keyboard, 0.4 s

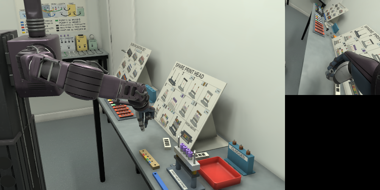R -12 470 991, 1 100 0, 32 -1 95, 7, tips 12 28 104, 20 47 105, 5 48 105, -8 34 50, -18 33 45. Base. Camera 559, -1 33 95, 100 3 0

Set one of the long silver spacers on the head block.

> d26 r39 s77 e15 x7 thumb 0 1 -1 index 0 -1 0 middle 0 -1 0 ring 0 1 -2 little 0 1 -1
